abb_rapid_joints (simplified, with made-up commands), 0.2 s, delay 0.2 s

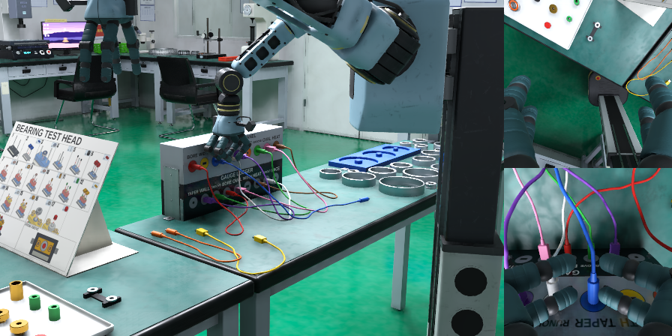R joints -58 128 23 96 109 -48 -35, 467 -373 143, 1 -1 -100, 49 87 0, 19, tips 19 -18 109, 19 17 109, -19 18 109, -19 -18 109. L joints 126 39 -111 79 -64 97 -53, 524 226 442, 0 0 -100, 0 -100 0, 112, tips 19 66 131, 19 -66 131, -19 -66 131, -19 66 131. Torso joints 780. Base. Camera 69 1251 538, 19 -95 -24, -98 -20 0
T_ROB_R: MoveAbsJ [-58.4,127.9,22.5,96.0,108.7,-48.1,-35.0], v10, fine, tool0;
T_ROB_R: g_MoveTo 19.0;
T_ROB_R: Set_thumb [18.6,-17.7,109.3];
T_ROB_R: Set_index [18.6,17.5,109.4];
T_ROB_R: Set_middle [-18.6,17.7,109.4];
T_ROB_R: Set_ring [-18.6,-18.0,109.4];
T_ROB_L: MoveAbsJ [125.5,38.7,-111.4,79.2,-63.9,97.2,-53.0], v10, fine, tool0;
T_ROB_L: g_MoveTo 111.7;
T_ROB_L: Set_thumb [18.6,66.1,131.0];
T_ROB_L: Set_index [18.6,-66.1,131.0];
T_ROB_L: Set_middle [-18.6,-66.1,131.0];
T_ROB_L: Set_ring [-18.6,66.1,131.0];
Set_torso [780.1];
Set_base [0.0,0.0,0.0];

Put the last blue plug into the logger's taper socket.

T_ROB_R: MoveAbsJ [-24.2,111.9,-6.9,113.5,96.8,-53.1,-14.2], v800, fine, tool0;
T_ROB_R: g_MoveTo 21.3;
T_ROB_R: Set_thumb [18.6,-18.7,109.0];
T_ROB_R: Set_index [18.6,18.8,109.1];
T_ROB_R: Set_middle [-18.6,19.3,108.9];
T_ROB_R: Set_ring [-18.6,-18.0,109.8];
T_ROB_L: MoveAbsJ [125.5,38.7,-111.4,79.0,-63.9,97.2,-53.1], v10, fine, tool0;
Set_base [-0.2,0.1,0.0];
